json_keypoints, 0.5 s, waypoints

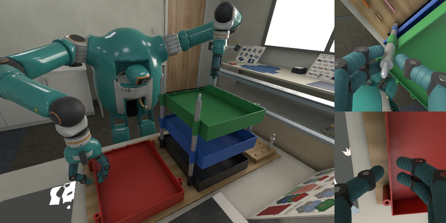R 545 -206 100, -1 6 -100, -13 99 7, 16, tips 0 -17 145, 12 16 147, -12 16 146. L 340 329 332, -8 5 -100, 79 -61 -9, 14, tips 0 15 145, 12 -16 146, -12 -16 146. Base. Camera 947 -125 516, -83 32 -46, 35 94 2
{"right": {"points": [546.6, -214.1, 219.7, 547.2, -224.0, 98.8, 542.7, -188.8, 101.1], "thumb": [0.0, -16.6, 145.2], "index": [11.5, 16.1, 146.5], "middle": [-11.5, 16.0, 146.2]}, "left": {"points": [349.6, 324.0, 451.4, 353.4, 319.3, 330.4, 326.9, 339.6, 333.4], "thumb": [0.0, 14.8, 145.1], "index": [11.5, -15.8, 146.3], "middle": [-11.5, -15.8, 146.0]}, "base": [0.0, 0.0, 0.000]}

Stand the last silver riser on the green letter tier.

{"right": {"points": [546.6, -214.1, 219.8, 547.3, -224.1, 98.9, 542.7, -188.8, 101.2], "thumb": [0.0, -17.4, 145.2], "index": [11.5, 16.3, 146.5], "middle": [-11.5, 16.5, 146.6]}, "left": {"points": [361.6, 332.6, 515.6, 368.0, 325.9, 394.3, 336.5, 350.1, 397.9], "thumb": [0.0, 19.2, 145.1], "index": [11.5, -17.8, 146.2], "middle": [-11.5, -17.8, 146.0]}, "base": [0.2, 0.0, 0.000]}
